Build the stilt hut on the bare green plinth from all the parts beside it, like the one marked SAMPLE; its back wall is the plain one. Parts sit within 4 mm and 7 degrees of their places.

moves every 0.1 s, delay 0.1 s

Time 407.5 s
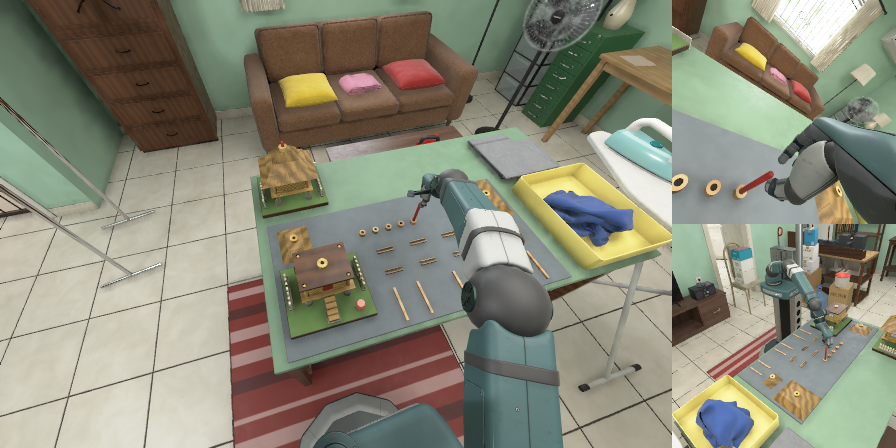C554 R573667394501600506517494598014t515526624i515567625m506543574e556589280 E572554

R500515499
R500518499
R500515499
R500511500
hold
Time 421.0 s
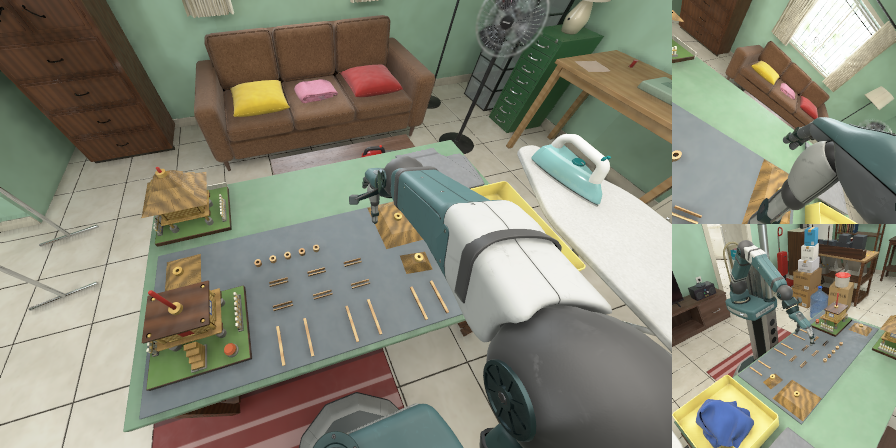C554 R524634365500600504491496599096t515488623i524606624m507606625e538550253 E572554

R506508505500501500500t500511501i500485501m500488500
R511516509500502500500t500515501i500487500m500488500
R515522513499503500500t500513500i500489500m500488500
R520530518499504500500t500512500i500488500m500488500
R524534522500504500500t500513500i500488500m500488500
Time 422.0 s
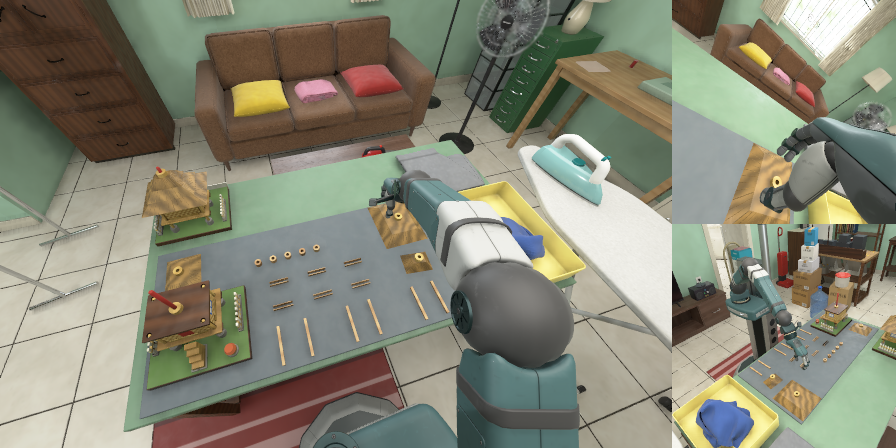C554 R541659381500600501501499600048t515515624i523577625m507578625e543568270 E572554

R526536523500504500500t500506499i500496499m500496499
R526535522500504500500t500502500i500499500m500499500
R525534521500504500500t499500500i500501500
R520531517t500498500m500502500
R514528512500502500500t500499500m500501500
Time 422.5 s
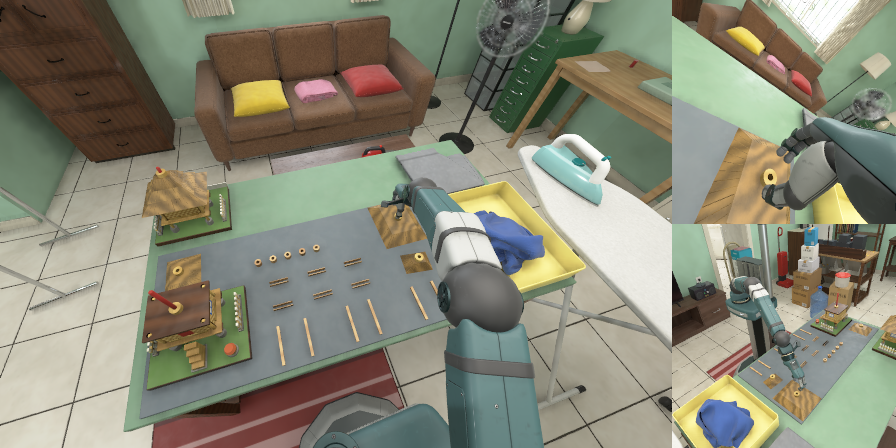C554 R554677392500600499508501600043t515518624i523576625m507576625e548590281 E572554

R507520506
R503514502
R501507500
R500504500
hold
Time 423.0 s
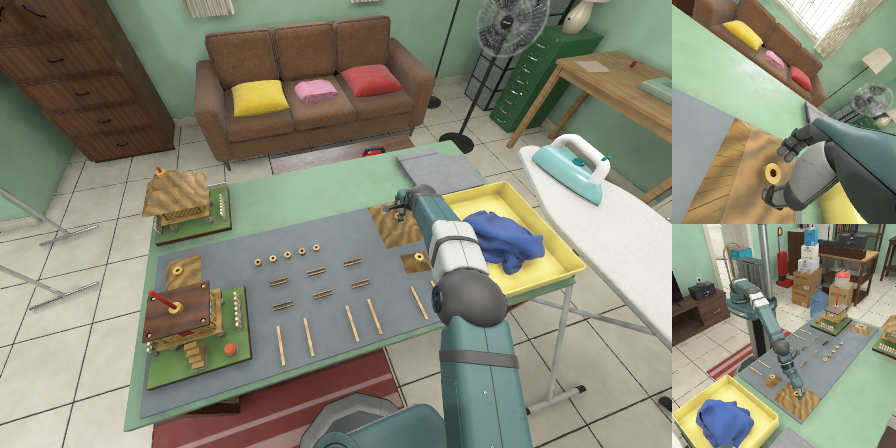C554 R557685394500600499510501600045t515517624i523577625m507577625e550600284 E572554

hold
hold
R500504500501500500500
R500508500
R500511499
R500510500
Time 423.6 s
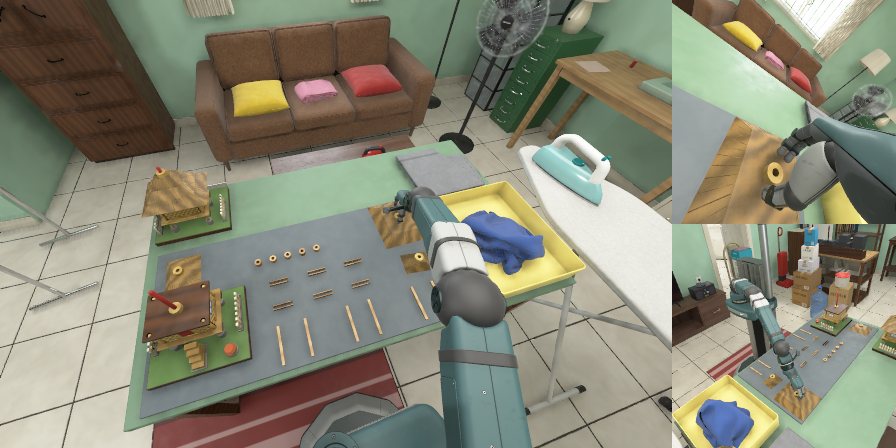C554 R557687394500600500510500600045t515517624i523577625m507577625e550601284 E572554

hold
R500503500
hold
Rt500512500i500489500m500488500
hold
Rt500511500i500488500m500488500
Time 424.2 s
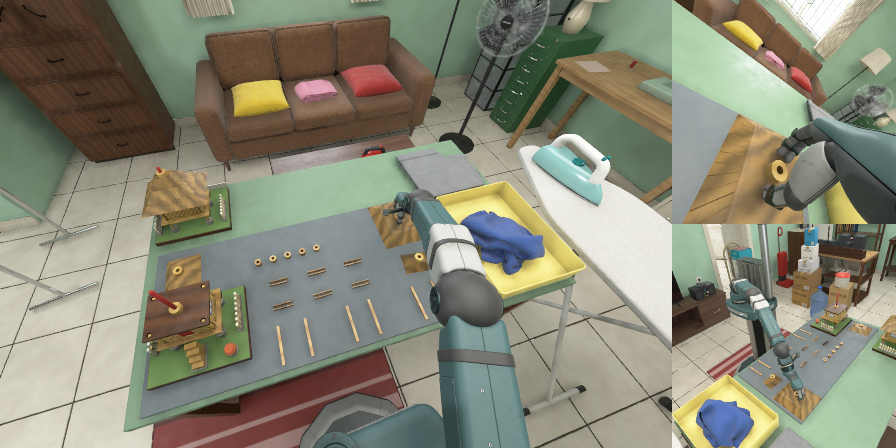C554 R557689394500600500510500600040t515519624i523575625m507574625e550603284 E572554

Ri500495500m500495500
Rt500498500i500495500m500500499
Rt500502499i500499500m500497499
Rt501509498i500496499m500494498
Rt501512497i499495498m499493498
hold
Rt501511497i499494498m499492497
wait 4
R501500500
hold
Rt501512497
hold
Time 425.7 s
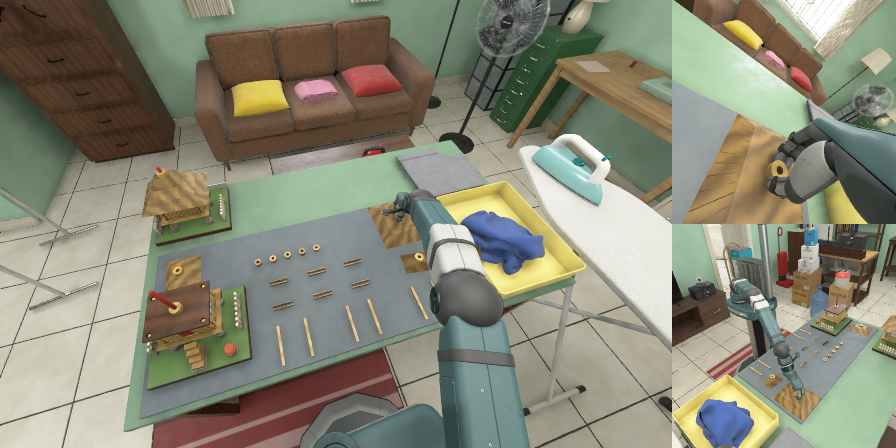C554 R557689394500600500509500600020t515529624i524563625m506564625e550603284 E572554

hold
R501495499
R500489499
R494481498501499500500t500513496i499494498m500492497
R485477495500498500500t500515496i499493498m500491497
R472481492500496500500t501516495
R461489489500494500500
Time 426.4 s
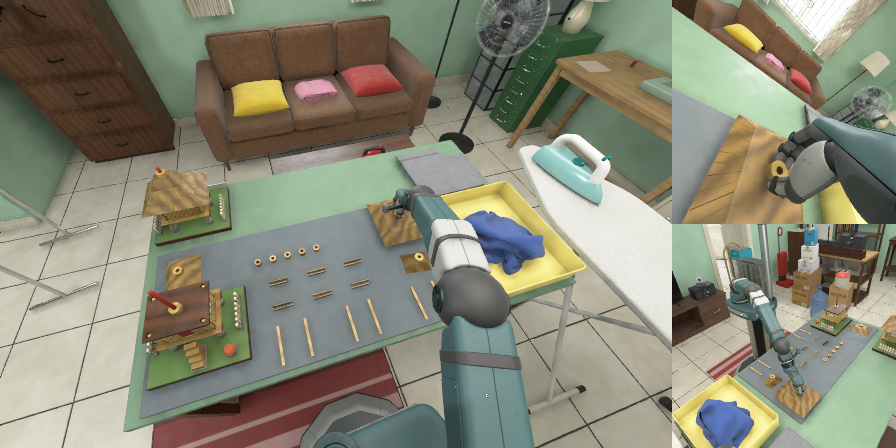C554 R553681393500600501508499600019t515529624i524562625m506564625e548594282 E572554

R452495486500492500500
R448496485500492500500i498493498m500490496
R446497484500492500500
R447497485500492500500
R446497485499492500500
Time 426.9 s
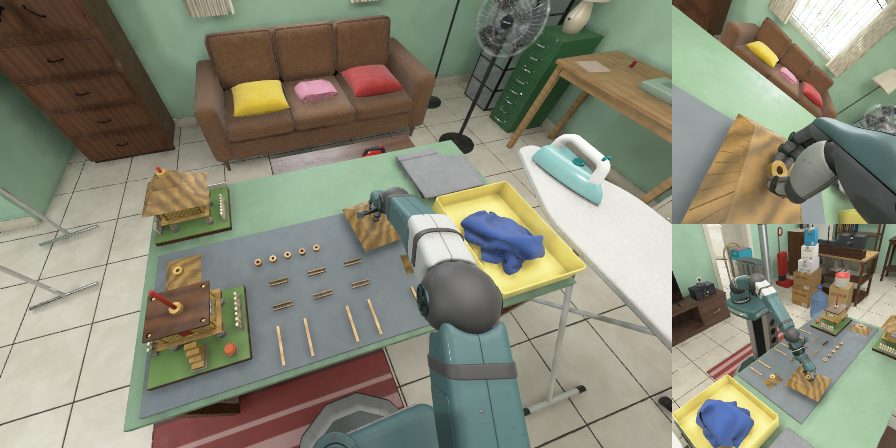C554 R531679387500600501496499600019t515529624i524563625m506564626e539586280 E572554

R446497485499492500500
R446497484500492500500
R446497484500491500500
R446497484500491500500
R447497484500492500500
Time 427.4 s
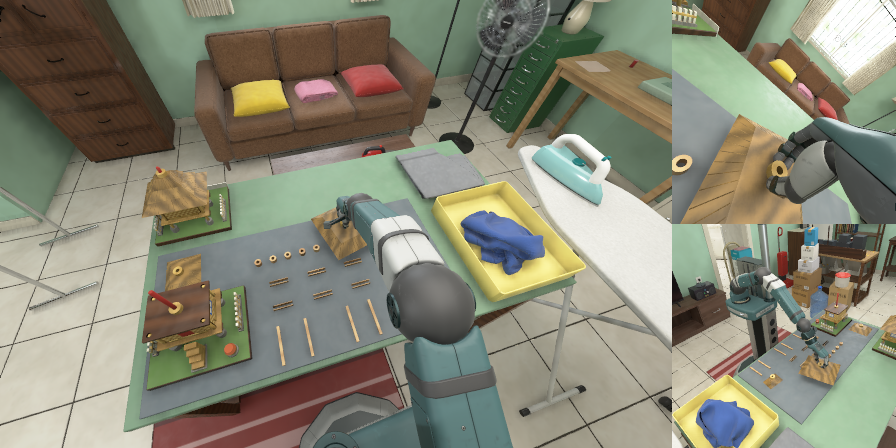C554 R504678379500600501480499598019t515529624i524563625m506564626e527582276 E572554

R452498486500493500500
R458498488500494500500
R469498491500495500500t500515496
R481499493500497500500
R491499496
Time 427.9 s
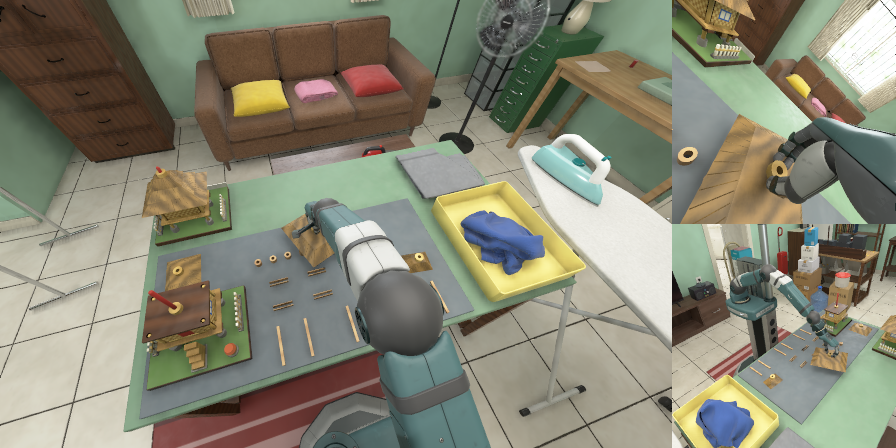C554 R482677373500600501468499595019t515529624i524563625m506564626e518581274 E572554

hold
R499499500
hold
B501500500
B506500501
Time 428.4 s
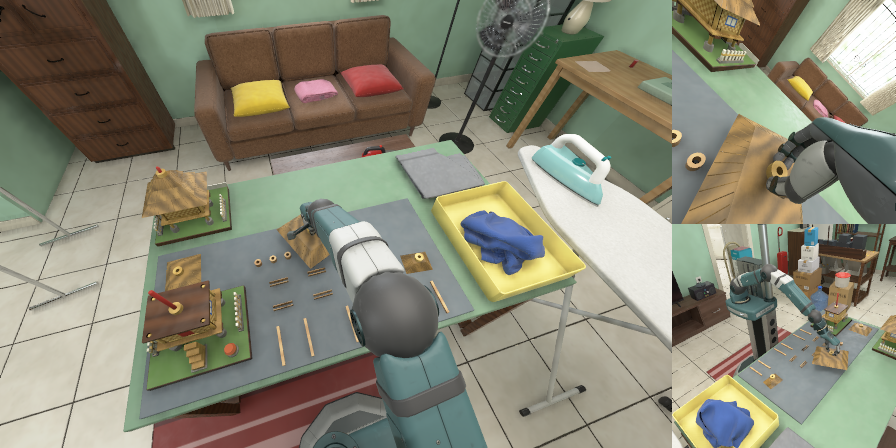C554 R479677372500600501467499594019t515529624i523562625m506564626e517581273 E572554

B516500503
B529500505
R502500500 B541500507
B550500509
B558501511
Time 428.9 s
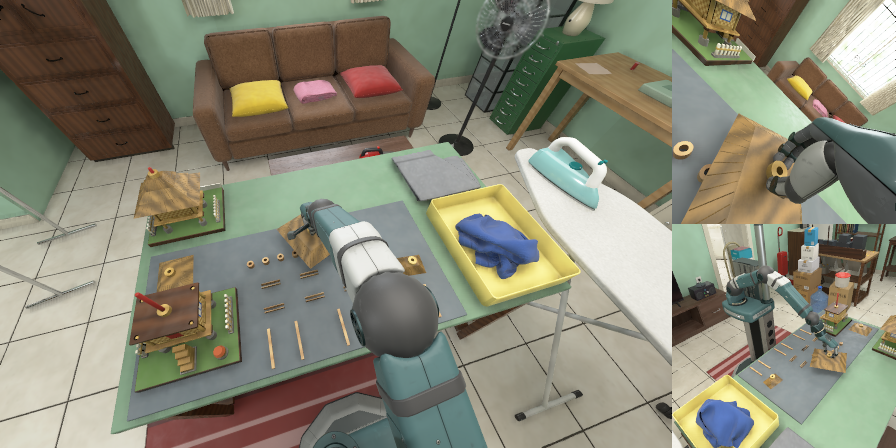C554 R480677372500600501467499595019t515529624i523562625m506564626e518581273 E572554

B564501513
B569501513
B570501512
B569501511
B564501512
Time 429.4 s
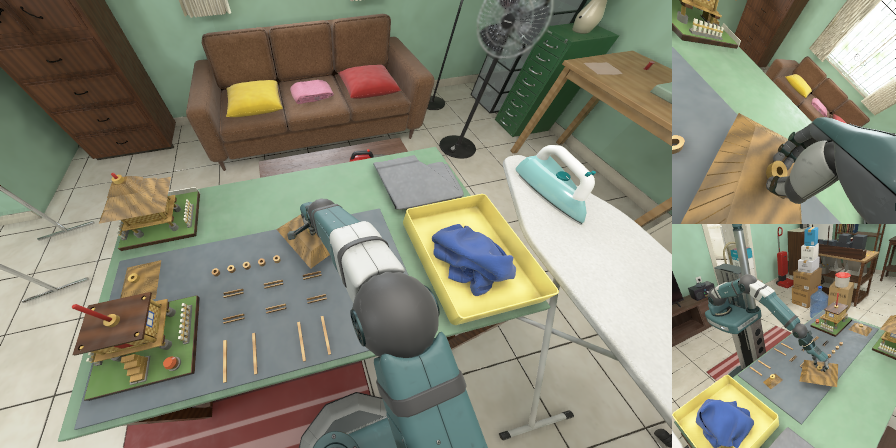C555 R475677370498600500467499594019t515529624i523562625m506564626e508580270 E571554

B558501511
B551500508
B541500506
B530500505
B517500503
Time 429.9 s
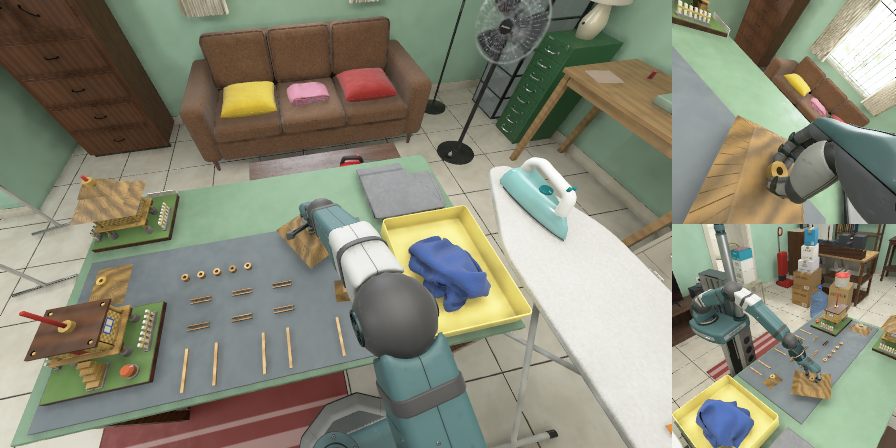C555 R476676371499600500467499594019t514529624i523562625m506564626e510580271 E571554

hold
hold
hold
Rt500516495i499494498m500490495
hold
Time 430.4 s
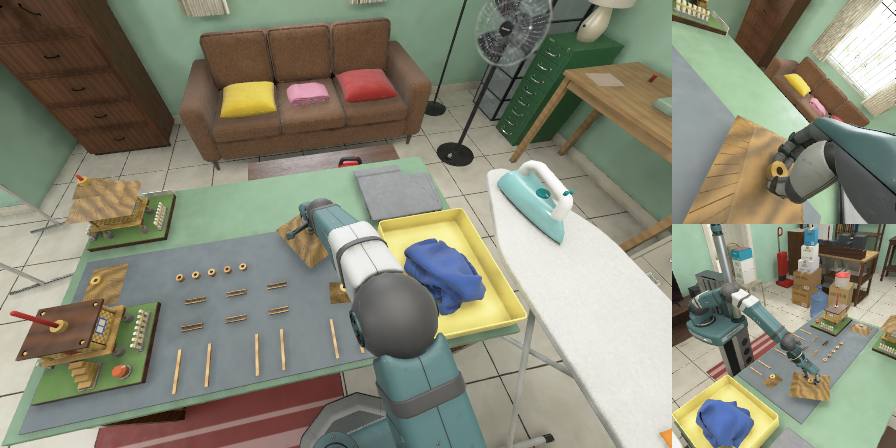C555 R476676371499600500466499594019t514529624i523562625m506564626e511580271 E572554

hold
hold
hold
R489502491
R489505484501500498500
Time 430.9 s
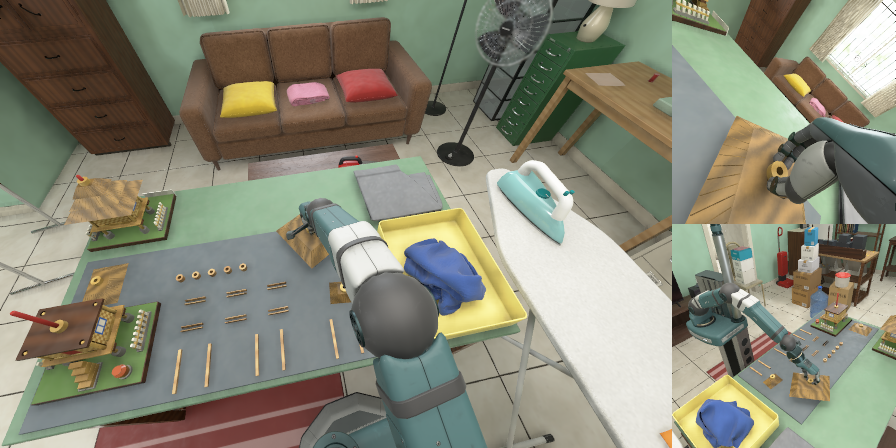C555 R476676371499600500467499594019t514529624i524562625m506564625e511580271 E572554

R488511473501499498500
R488515465501498498500
R488517465
R488514471501499498500
R488512481
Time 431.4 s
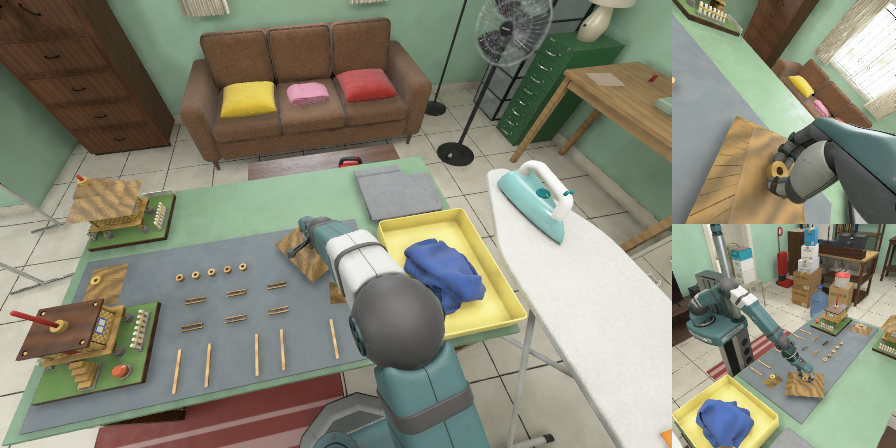C555 R476682360499600501464499593019t514529624i524562625m506564625e510575268 E572554

R488510490500500498500
R488507495
R489504495
R489501495
hold
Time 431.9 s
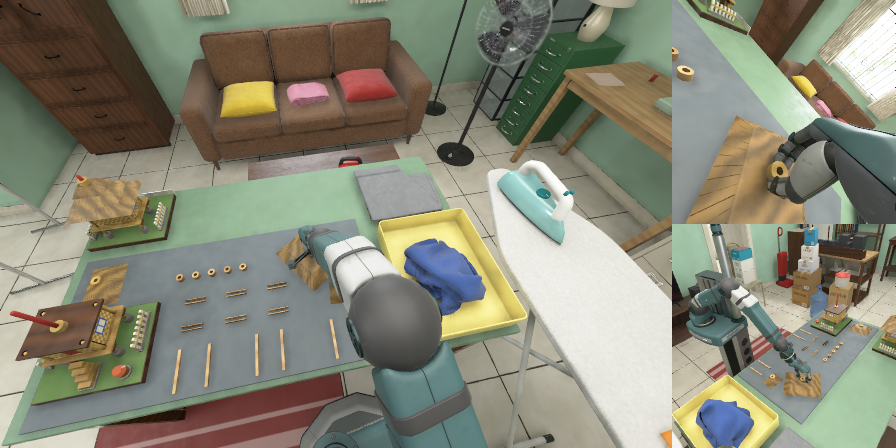C555 R476687356500600501462499593019t514529624i524562625m506564625e510575268 E572554

hold
R488501496
R489503496501501499500t501512497i499496499m500492497
Rt500504499i500499500m500497499
R489501495t500499500i500501500m500501500
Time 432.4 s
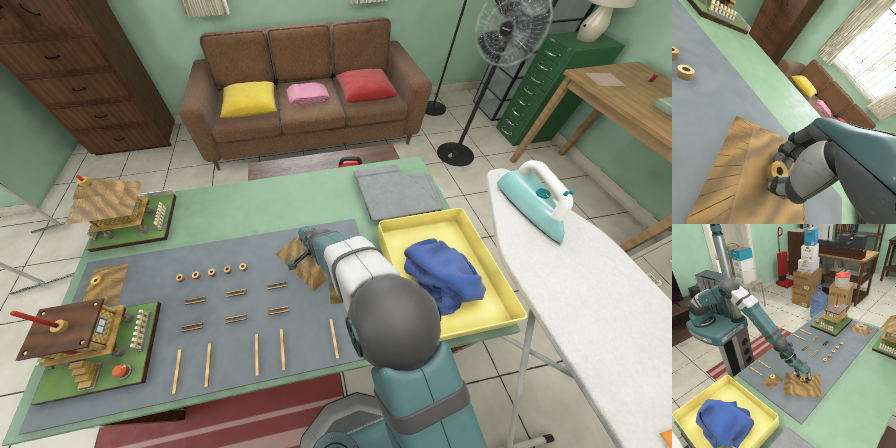C555 R476687356500600501462499593019t514529624i524562625m506564625e510576268 E572554

Rt500497500i500503500m500503500
Rt500495500i500505500m500505500
Rt501488500i500513500m500513500
Rt501491500m500510500
Rm501506500
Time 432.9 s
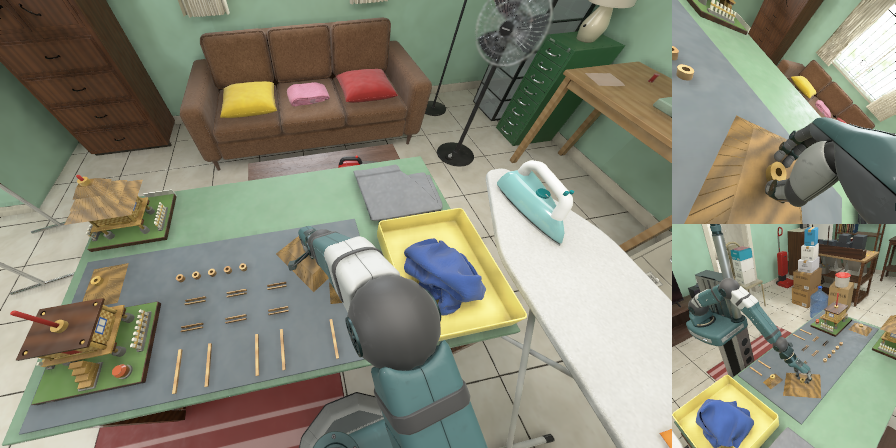C555 R476687356500600501462499593033t514522624i524569625m506571626e510576268 E572554

hold
hold
R489500496
R489495496
R490488495
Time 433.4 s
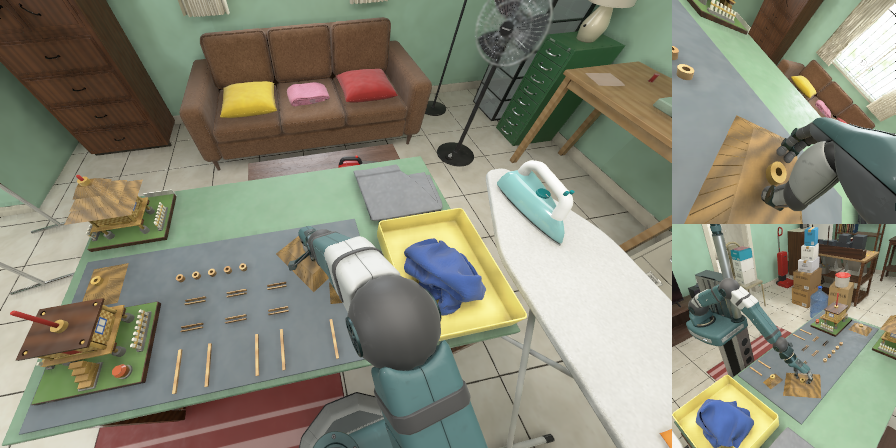C555 R476687356500600501462499593045t515516624i524577625m507577626e510576268 E572554

R496482492500502499500
R505480489500503499500
R519486485500505499500
R530493481500507499500
R539498478500509499500
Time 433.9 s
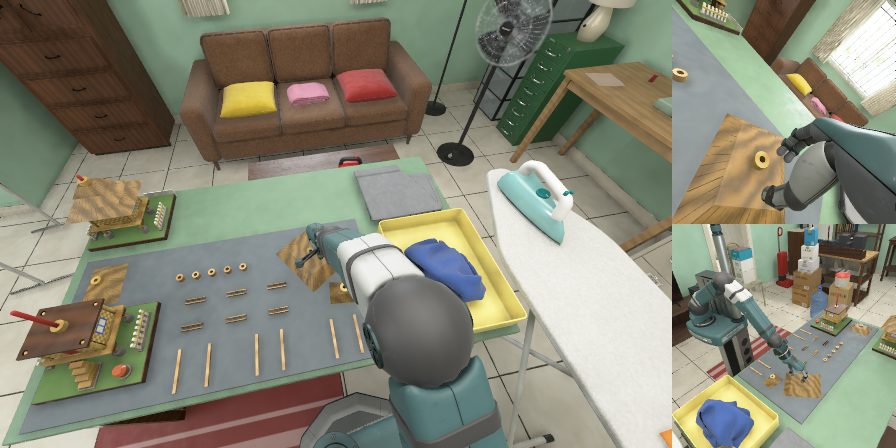C555 R485679353500600501466499594045t515516624i524577625m507577626e514568265 E572554

R542499477500509499500
R543499477500510498500
R543498478499510498500
R539499480499510498500
R534499482500509498500
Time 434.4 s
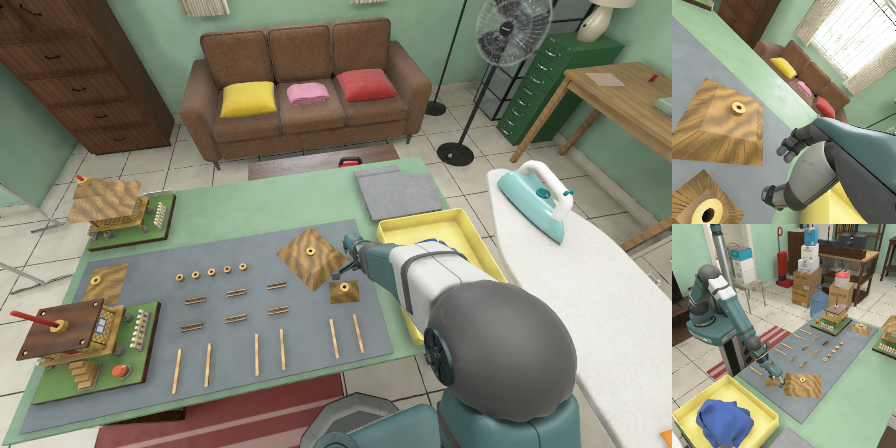C555 R512678343500600501482499598045t515516624i524577625m507577626e525558259 E572554

R521500487500507498500
R509500491500505498500
R498501495
hold
hold
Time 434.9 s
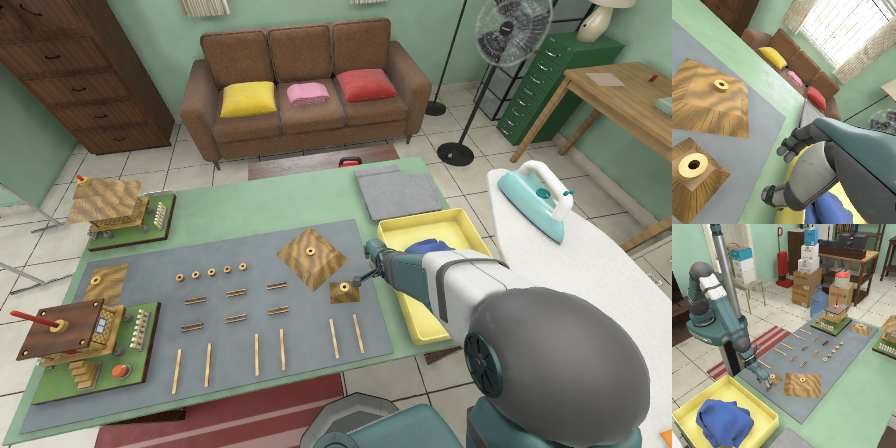C555 R525678338500600501490499599045t515516624i524577625m507577626e531554256 E572554

hold
B499500500
B493500498
B481500496
R486500498 B467500493
B454500491
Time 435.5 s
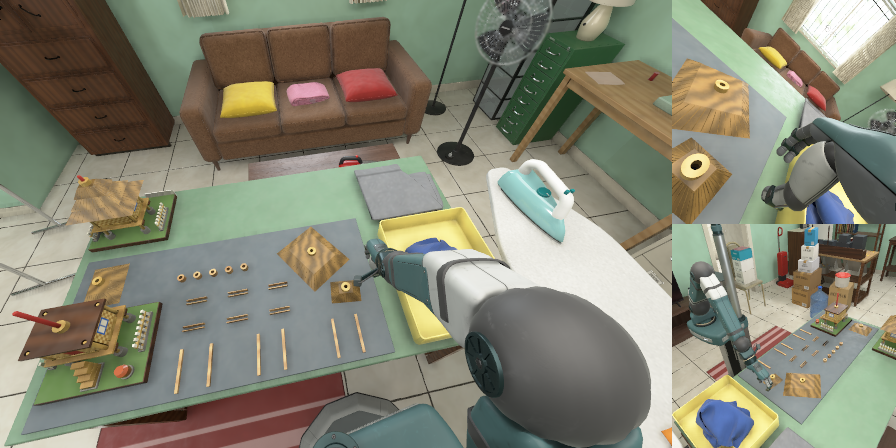C555 R524678338500600501490499599045t515516624i524577625m507577626e531554256 E571554

B443501485
B437501485
R486501498500501499500 B435501487
B435501488
B439501488
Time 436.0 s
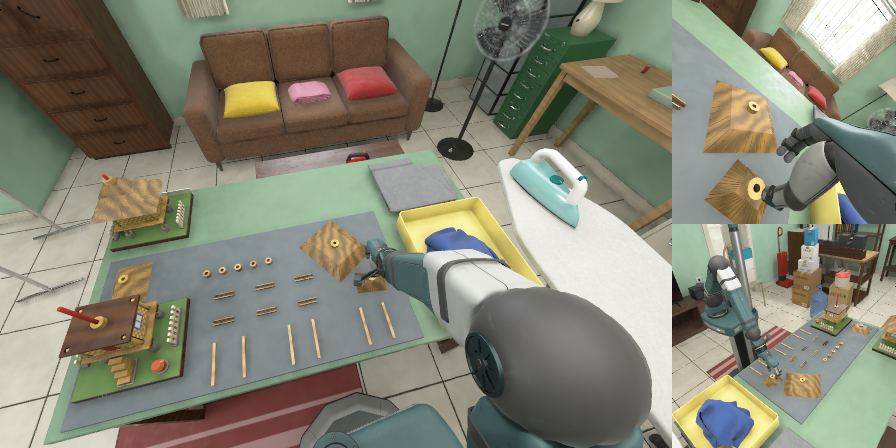C555 R525678338500600501490499599045t515516624i524577625m507577626e532554256 E572554

B446500491
B456500493
B466500496
B482500495
R505502501 B496500500
